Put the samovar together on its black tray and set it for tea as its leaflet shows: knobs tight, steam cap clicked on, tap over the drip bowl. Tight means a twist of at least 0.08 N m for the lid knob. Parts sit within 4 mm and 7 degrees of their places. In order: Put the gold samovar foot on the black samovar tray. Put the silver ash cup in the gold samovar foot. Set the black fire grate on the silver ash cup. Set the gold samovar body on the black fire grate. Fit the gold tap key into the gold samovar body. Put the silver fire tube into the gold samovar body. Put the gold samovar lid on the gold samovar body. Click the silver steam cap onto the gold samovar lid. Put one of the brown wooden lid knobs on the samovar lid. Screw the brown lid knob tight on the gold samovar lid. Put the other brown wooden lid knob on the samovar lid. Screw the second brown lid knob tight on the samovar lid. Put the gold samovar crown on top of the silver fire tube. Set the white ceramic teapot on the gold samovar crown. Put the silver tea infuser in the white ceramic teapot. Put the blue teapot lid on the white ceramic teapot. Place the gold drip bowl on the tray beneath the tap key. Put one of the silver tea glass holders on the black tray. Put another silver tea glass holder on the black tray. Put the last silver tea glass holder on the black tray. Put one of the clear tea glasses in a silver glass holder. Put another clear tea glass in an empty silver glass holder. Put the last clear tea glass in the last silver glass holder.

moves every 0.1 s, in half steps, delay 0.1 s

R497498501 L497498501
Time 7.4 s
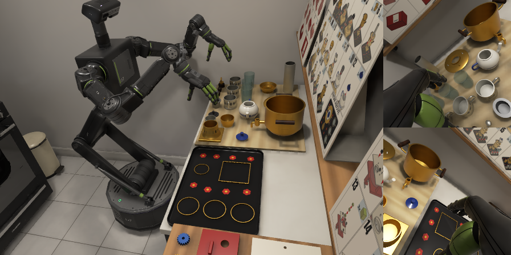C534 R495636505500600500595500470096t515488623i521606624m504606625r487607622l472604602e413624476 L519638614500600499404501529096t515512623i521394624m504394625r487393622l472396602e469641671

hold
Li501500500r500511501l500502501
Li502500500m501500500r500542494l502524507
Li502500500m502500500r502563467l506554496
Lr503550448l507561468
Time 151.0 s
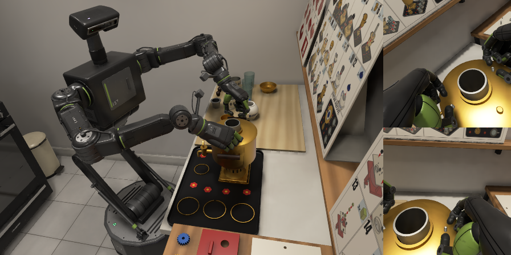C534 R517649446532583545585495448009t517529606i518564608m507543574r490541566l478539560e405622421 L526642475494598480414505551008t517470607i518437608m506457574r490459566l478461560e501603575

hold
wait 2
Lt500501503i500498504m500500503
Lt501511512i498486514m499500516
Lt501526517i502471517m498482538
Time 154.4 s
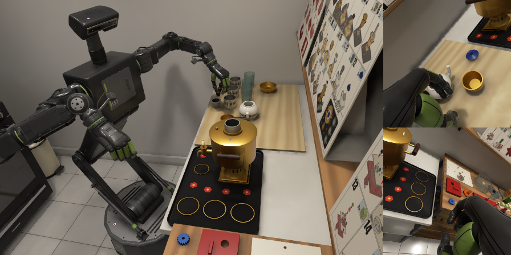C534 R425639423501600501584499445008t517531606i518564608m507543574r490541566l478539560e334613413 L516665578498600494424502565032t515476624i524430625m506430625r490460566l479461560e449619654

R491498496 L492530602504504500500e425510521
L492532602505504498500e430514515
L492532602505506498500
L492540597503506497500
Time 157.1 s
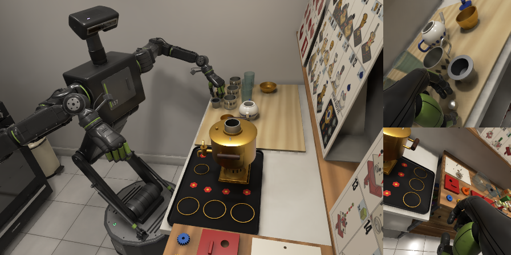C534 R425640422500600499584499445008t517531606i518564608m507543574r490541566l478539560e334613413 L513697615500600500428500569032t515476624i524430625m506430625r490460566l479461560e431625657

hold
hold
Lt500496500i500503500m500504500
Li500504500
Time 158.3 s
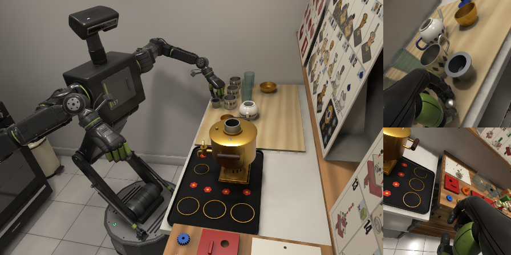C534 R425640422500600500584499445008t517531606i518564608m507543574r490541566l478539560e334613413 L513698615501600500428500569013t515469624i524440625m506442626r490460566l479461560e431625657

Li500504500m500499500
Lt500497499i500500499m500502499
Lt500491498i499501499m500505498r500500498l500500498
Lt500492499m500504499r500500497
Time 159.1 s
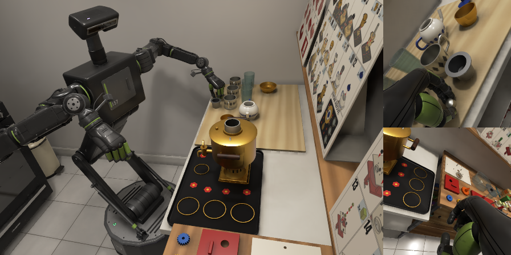C534 R425640422500600500584499445008t517531606i518564608m507543574r490541566l478539560e334613413 L513698615501600500428500569011t515468624i524441625m506443626r490460562l479461556e431625657

Lt501493498i499504499m500505498r500500497l500500498
L501496498l500499498
L500480496r500499498l500499498
L499460493500502500500
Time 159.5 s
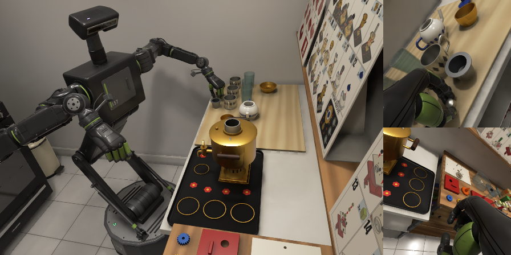C534 R425640422500600499584499445008t517531606i518564608m507543574r490541566l478539560e334613413 L513696615500600500428500569011t516468624i523442625m507443625r490460559l479460553e430625657

L500444471500508500500e500496500
L500434445500516500500t500492498r499499499l500499499e513494499
L500438421500520500500e529492498
L497450409501520503500e544490495
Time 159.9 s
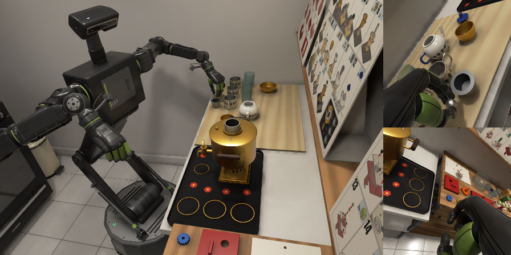C534 R425640422500600499584499445008t517531606i518564608m507543574r490541566l478539560e334613413 L513685607501600500433500575011t516468624i523442625m507443625r490459558l478459552e431624657

L496456402500518500500e552488492
L496460400500518500500e560492487
L495464399499520502500
L496462400500520500500
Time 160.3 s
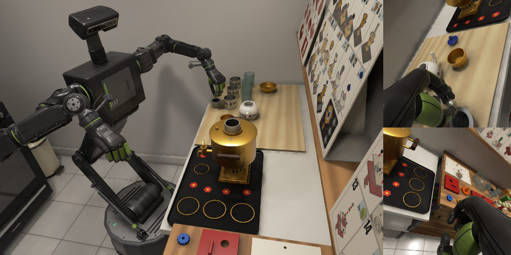C534 R425639422500600499584499445008t517531606i518564608m507543574r490541566l478539560e333612413 L512675583500600500446500584011t516468624i523442625m507443625r490458557l478459552e446621655

L496464402500520500500
L496462402500518500500
L496462400498518499500
L496462400498520499500
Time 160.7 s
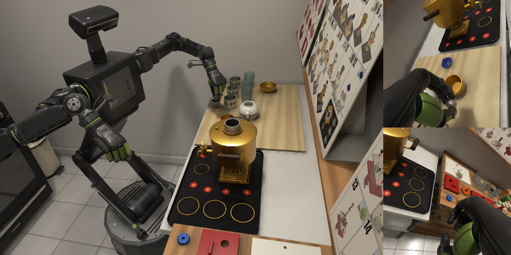C534 R425640422500600500584500445008t517531606i518564608m507543574r490541566l478539560e333613413 L511667562501600501459500591011t516468624i523442625m507443625r490458557l478459552e462618648

L496462400499520502500
L496462400500520500500
L496464402500518500500
L496462402498518499500e567472427
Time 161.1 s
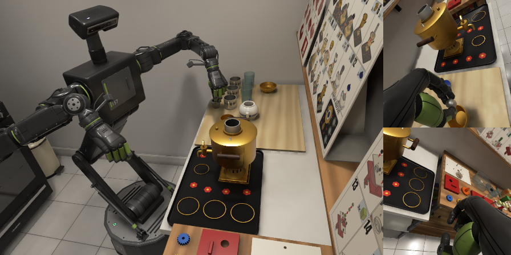C534 R425640422500600500584500445008t517531606i518564608m507543574r490541566l478539560e333613413 L510659540500600501473499596011t516468624i523442625m507443625r490458557l478459552e480614634

L496462402498520499500
L495460404498520499500
L495462404500518500500
L495462404500518500500m499505498r500499499l500500499
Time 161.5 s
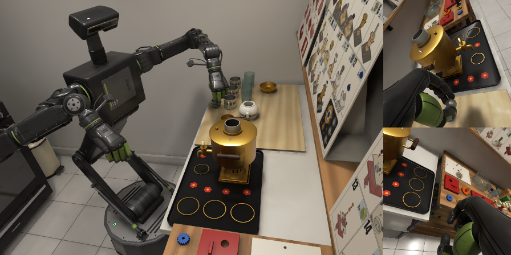C534 R425640422500600500584500445008t517531606i518564608m507543574r490541566l478539560e334613413 L509651519500600501487499599011t516468624i523442625m507443625r490458557l478459552e492608616

L496462402500520500500e539472403
L496462400498520499500t500491498i499504499r500499499e530472402
L496462402498518499500t500490498l500499499
L493462403498520499500
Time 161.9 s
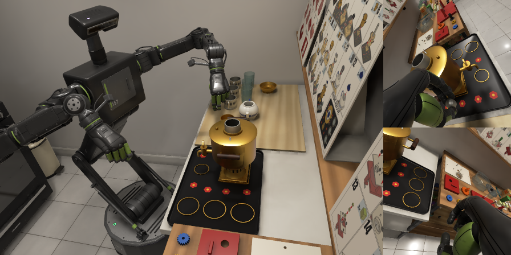C534 R425640422500600500584500445008t517531606i518564608m507543574r490541566l478539560e334613413 L509644497500600501501499600010t515467624i523441626m506444625r490457556l478459551e499602595

L495462404498520499500i500505498
L495462404498518499500
L496468402498518499500e495486388
L495478404500518500500e486490389
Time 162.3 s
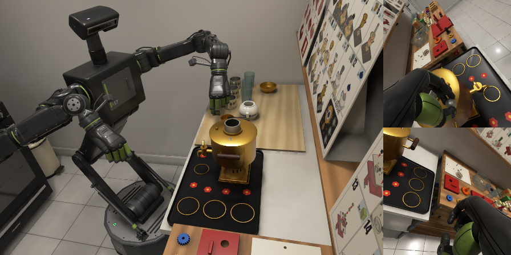C534 R425640421500600500584500445008t517531606i518564608m507543574r490541566l478539560e333613413 L507636475500600501516500599010t515467625i524442625m506443625r490457556l478458551e500599571

L495502428498516499500
L497526457498510499500
L501524487498504499500
L502506501t501494498i499502499m500504498
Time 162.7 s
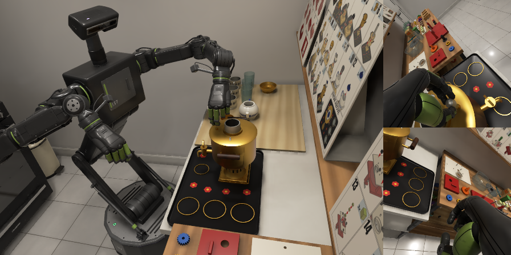C534 R425640421500600500584500445008t517531606i518564608m507543574r490541566l478539560e333613413 L507639464500600501524499597010t515467625i524442625m506443625r490457556l478458551e498602559

Ll501501501
Lr500500501
Lt500493498m500503499
hold
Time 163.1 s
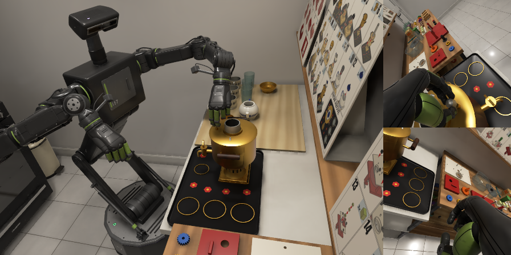C534 R425640421500600500584500445008t517531606i518564608m507543574r490541566l478539560e333613413 L507639464500600500524500597010t516468624i524442625m506444625r490457557l478459552e498602559

L498498504
L499498506
L499498506
hold
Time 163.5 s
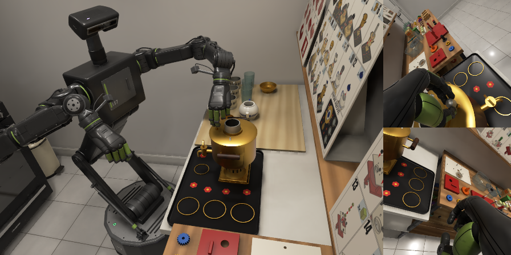C534 R425640421500600500584500445008t517531606i518564608m507543574r490541566l478539560e333613413 L507639464500600500524500597010t516468624i524441625m506443626r490457557l478459552e498602559

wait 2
L498502504
L498504505499500497500
L497506507497500497500
L497506507
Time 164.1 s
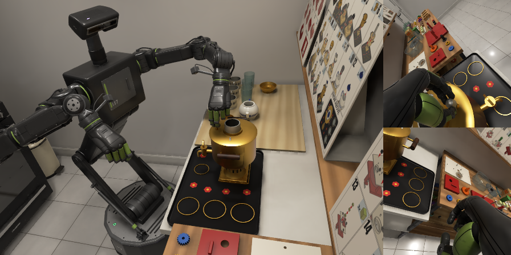C534 R425640421500600500584500445008t517531606i518564608m507543574r490541566l478539560e333613413 L507640464501600500524500597010t516468624i524441625m506443626r490457557l478459552e499602560

L498508504498500499500
L499506502
L499504502
L500502500
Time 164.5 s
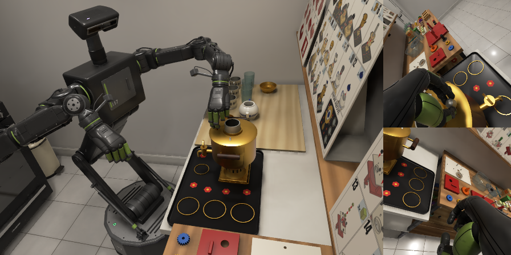C534 R425640421500600500584500445008t517531606i518564608m507543574r490541566l478539560e333613413 L507642465502600498524501597010t516468624i524441625m506443626r490457557l478459552e499603561

L500502500
L502502501
L501504503
L498506504
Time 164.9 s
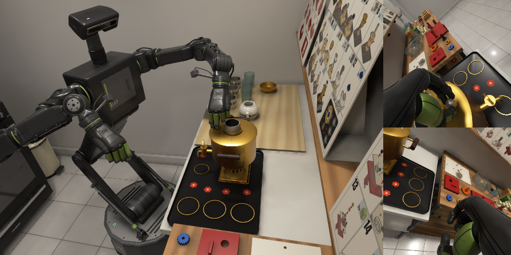C534 R425640421500600500584500445008t517531606i518564608m507543574r490541566l478539560e333613413 L507643464502600499524501597010t516468624i524442625m506443626r490457557l478459552e499604561

L498508504
L498506504
L498504504
hold
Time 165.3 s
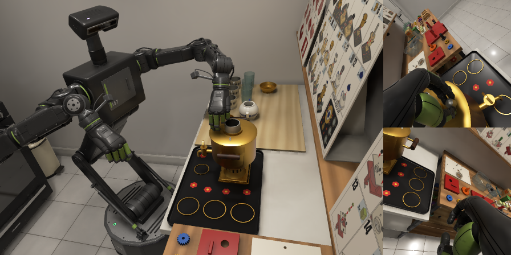C534 R425640421500600500584500445008t517531606i518564608m507543574r490541566l478539560e333613413 L507645464502600499524501597010t516467624i524441625m506443626r490457557l478459552e499605561

hold
L499498502t500492498i499504499m500505498
Lr500500499
hold
Lt500491498l500499499
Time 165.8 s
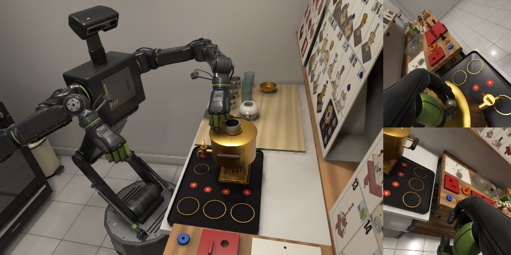C534 R425640421500600500584500445008t517531606i518564608m507543574r490541566l478539560e333613413 L507645464502600499524501597010t515468624i524442625m506444625r490457556l478458551e499605561

Lr500499499
hold
Lt500494498i500502499m500503498
Lt500499500i500501500m500501500r500501500
Lt500502500i500498500m500498500
Lt500504500i500496500m500496500
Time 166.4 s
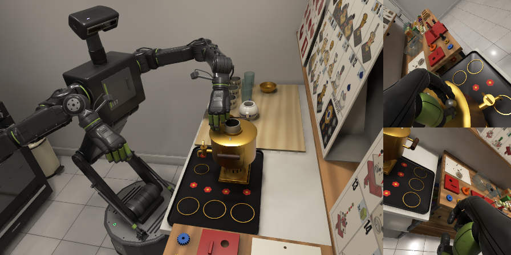C534 R425640421500600500584500445008t517531606i518564608m507543574r490541566l478539560e333613413 L507645464502600499524501597012t515469625i524441625m506443626r490458556l478458551e499605561

Lt500506500i500493500m500491500r500500501l500501501
Lt500506500i500493500m500489500r500501502l500502503
Lt500502500m500493500r500502506l501503504
Lr500501504l501502505
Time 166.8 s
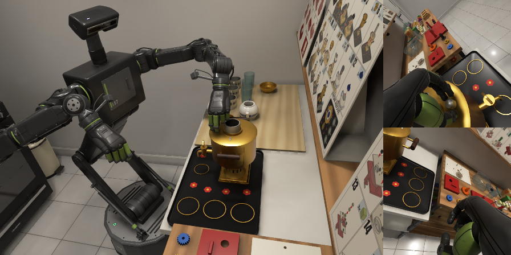C534 R425640421500600500584500445008t517531606i518564608m507543574r490541566l478539560e333613413 L507645464502600499524501597027t515475625i524434625m506432625r490459559l478460553e499605561

L500494504
L500488504r500500502
L500480504l500500502
L498478505r500500502
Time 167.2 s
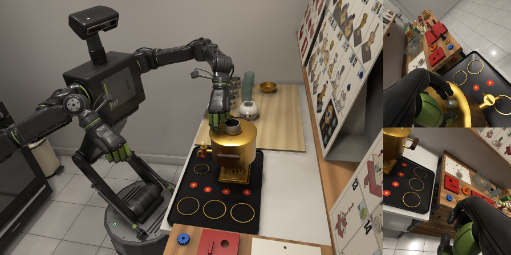C534 R425640421500600500584500445008t517531606i518564608m507543574r490541566l478539560e333613413 L507643464502600498524501597026t515474625i524433625m506432625r490459562l478461557e499604561

L498482505r500500502l500500502
L498488504r500500502
Lr500500502l501500501
hold
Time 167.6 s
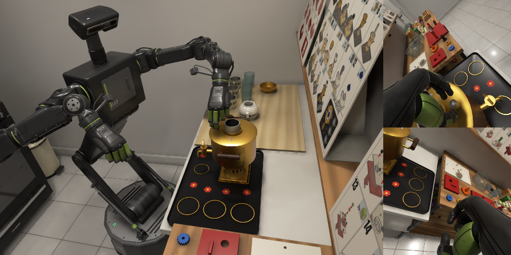C534 R425640421500600500584500445008t517531606i518564608m507543574r490541566l478539560e333613413 L507641465502600499524501597026t515474625i524433625m506432625r490459565l478461559e499603561

Lt500494500i500504500m500505500
hold
Lt500495500m500505500
Lt500495500i500504500m500505500
Lt500495500m500505500
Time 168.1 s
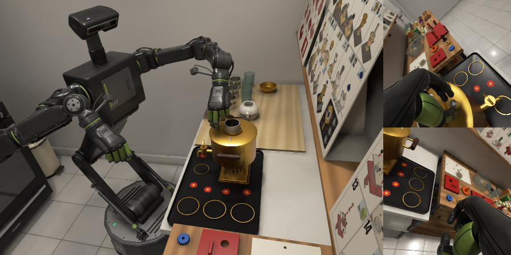C534 R425640421500600500584500445008t517531606i518564608m507543574r490541566l478539560e333613413 L507641465502600499524501597016t515468625i524437625m506438625r490459565l479461559e499603561

Lt500495500i500504501m500505500
Lt500495500i500504500m500505500
Lt500495500i500505500m500505500
Lt500495500i500506500m500506500
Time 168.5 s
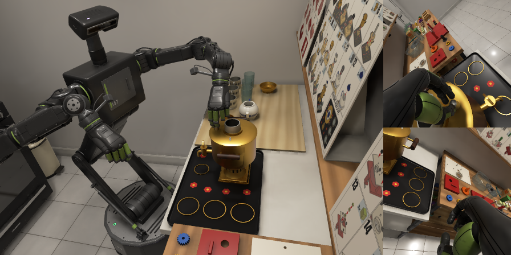C534 R425640421500600500584500445008t517531606i518564608m507543574r490541566l478539560e333613413 L506641465502600499524501597006t515463625i524441626m506443626r490459565l479461559e499603561

Lt500496500i500505500
Lt500497499i500505499m500502499
Lt501488496i498506498m499506497r500500499l500500499
Lt502479491i497509496m499510494r500500497l500500497
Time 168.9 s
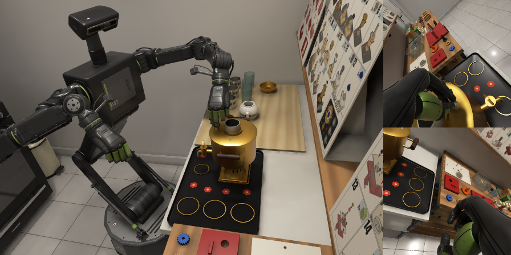C534 R425640421500600500584500445008t517531606i518564608m507543574r490541566l478539560e333613413 L506641465502600498524501597000t516458625i524448625m506448626r490459565l479461559e499603561

Lt501483493i498506497m499508496l501500497
Lt502483493i498508497m499508496r500500497
L498500504t502479490i498510495m499510494r500500497l501499498
L498502504t503476488i497512495m499512494l500500498
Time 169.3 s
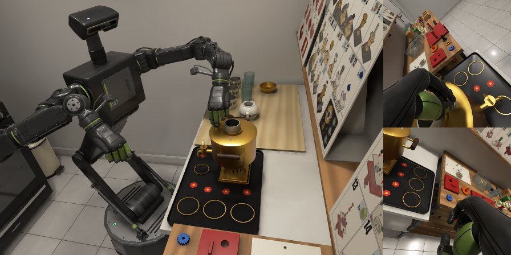C534 R425640421500600500584500445008t517531606i518564608m507543574r490541566l478539560e333613413 L507641465502600499524501597000t515454623i523448625m506450625r490459562l479461556e499603561

L499506502t503478489i497511495m500510494r500500497l500500498
L499510502t502484493i498508497m499507496l500499498
L499514502t500489496i499506498m498504498r499499498l500499499
L499518502t500495498i500503498m499502499r499499500l500499500
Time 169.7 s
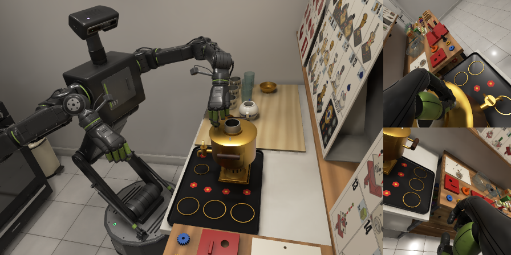C534 R425640422500600500584499445008t517531606i518564608m507543574r490541566l478539560e333613413 L507641465502600498524502597000t516454623i524447625m507451624r490459559l479460553e499603561

L499522502t500496499i499503499r500500502l500500502
L499500502r500500503
Lm499502499l500501502
L500500500r500500502
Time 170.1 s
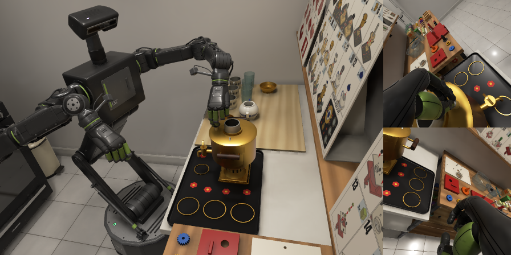C534 R425640421500600500584500445008t517531606i518564608m507543574r490541566l478539560e333613413 L506641465502600498524501597000t516455624i524446626m506450625r490459561l479460555e499603561

hold
Lm500502499l501500501
hold
Lt499498499i499502499m500501500l501499500
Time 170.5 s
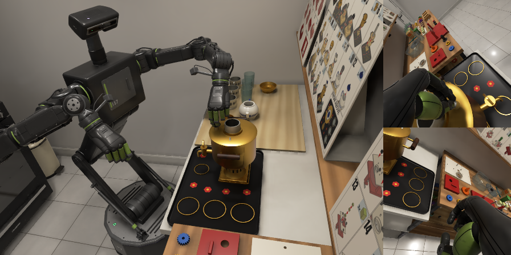C534 R425640421500600500584500445008t517531606i518564608m507543574r490541566l478539560e333613413 L506641465502600498524501597000t516455624i524446626m506450625r490459562l479460556e499603561

L498502504r500500499
L498504504l500500499
Lt500495498i499504499m500502499
L501506503
Ll500500501
L499508502r500500501
hold
L501498503
hold
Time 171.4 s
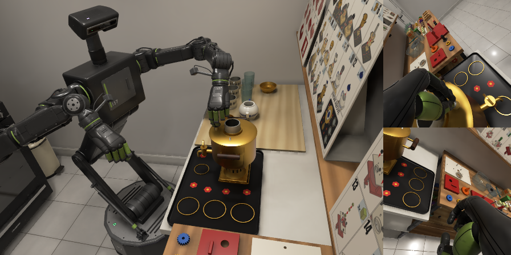C534 R425640422500600500584500445008t517531606i518564608m507543574r490541566l478539560e333613413 L506641465502600498524501597000t516455624i523447626m506450625r490459562l478460557e499604561

hold
hold
hold
hold
L498496504
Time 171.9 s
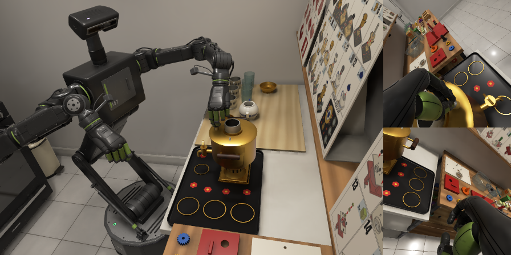C534 R425640421500600500584500445008t517531606i518564608m507543574r490541566l478539560e333613413 L507641465502600499524501597000t516455624i523447626m506450625r490459562l478460557e499604561

L499478508500496500500t500498500i500502499m500501500r500500499l501500499
L500460520500490500500
L502464554498478499500t499504500i500496500m501495500r499500500l501500500
L504482589500468500500t499517501i501486501m501484501r500500502l500500502
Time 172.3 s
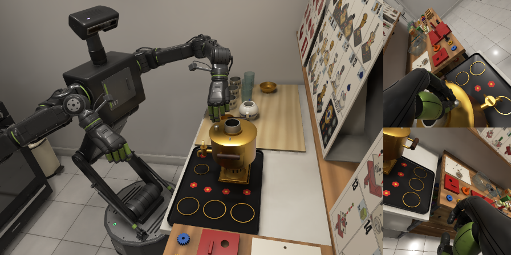C534 R425640421500600500584500445008t517531606i518564608m507543574r490541566l478539560e333613413 L507635469502600499516501599000t516456624i524446626m506449625r490459562l479460556e500600567

L505504607500462500500t499524501i502481501m500482501r500501503e503488615
L507520608500462500500t500521500i500483499m500481500r500501503e495492614
L506528605500462500500i499491499r500500502l500500502
L504528605502462501500
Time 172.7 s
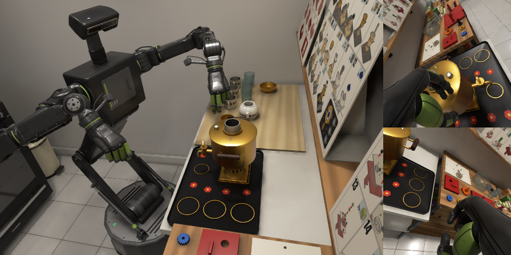C534 R425640422500600500584499445008t517531606i518564608m507543574r490541566l478539560e333613413 L508638489503600499491502600035t515478625i525427626m506429626r490460565l479460558e500599586

L505530607501462503500t500502500r500500501
L505528607501462503500
L505528607502462501500
L505528607502462501500
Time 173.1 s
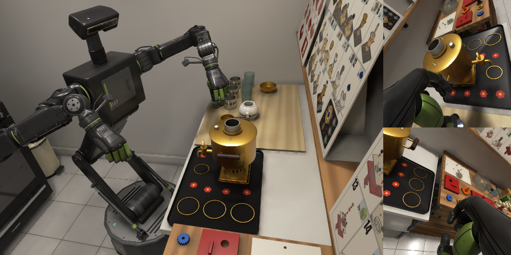C534 R425640422500600500584500445008t517531606i518564608m507543574r490541566l478539560e333613413 L510645515502600499460501592041t515481624i524426625m506425625r490460566l478460559e493603613

L506530605500464500500
L504530605502464501500
L504528605502462501500
L504528605502462501500
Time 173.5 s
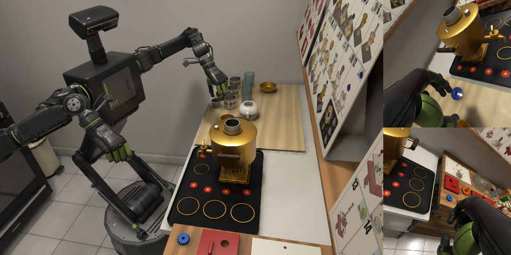C534 R425640422500600500584500445008t517531606i518564608m507543574r490541566l478539560e333613413 L511652538501600500436501577041t515481624i524426625m506425625r490460566l478460559e482611632

L504528605502462501500
L506528605500462500500
L506528605500462500500
L506528605502462501500e416534550
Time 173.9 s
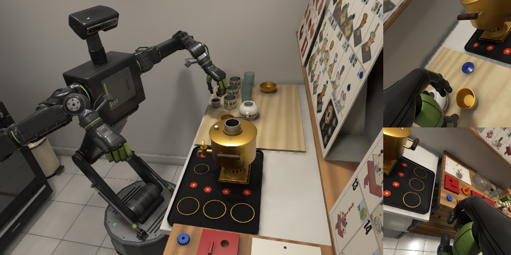C534 R425640422500600500584500445008t517531606i518564608m507543574r490541566l478539560e333613413 L512659560501600499417501556041t515481624i524426625m506425625r490460566l478460559e465617646

L506528604502464501500e421536539
L505528601500464500500e420530532
L506530605502462501500e420526528
L506528604502462501500e425522521
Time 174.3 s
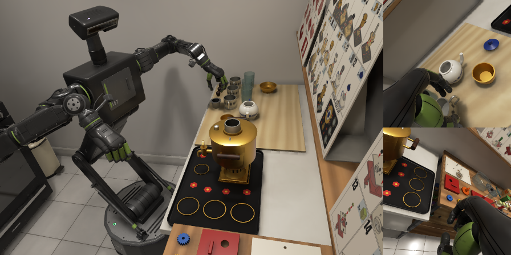C534 R425640422500600500584499445008t517531606i518564608m507543574r490541566l478539560e334613413 L514665583500600500405500531041t515481624i524426625m506425625r490460566l478460559e447624654

L506530604500462500500e427518516
L505530603500462500500e434512510
L506528604503462499500e439514508
L507528602503462499500e450510504
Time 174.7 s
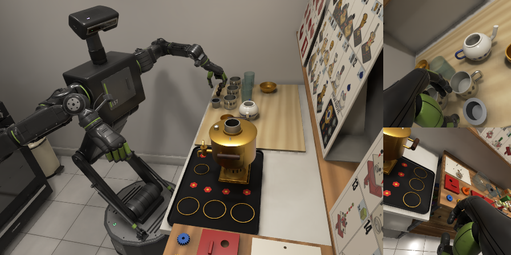C534 R425640422500600500584499445008t517531606i518564608m507543574r490541566l478539560e333613413 L515671603500600500400500506041t515481624i524426625m506425625r490460566l478460559e435627656

L507530602500462500500e455510502
L506534599500464500500e462508501
L505536577500472500500e477510498
L503534547502480501500e490512498
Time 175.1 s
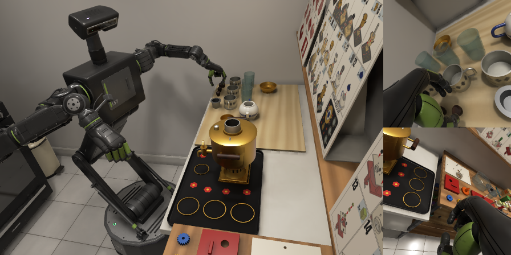C534 R425640422500600500584499445008t517531606i518564608m507543574r490541566l478539560e333613413 L516679626500600500403500477041t515481624i524426625m506425625r490460566l478460559e424630657

L502522521e496508498
hold
hold
L501498498
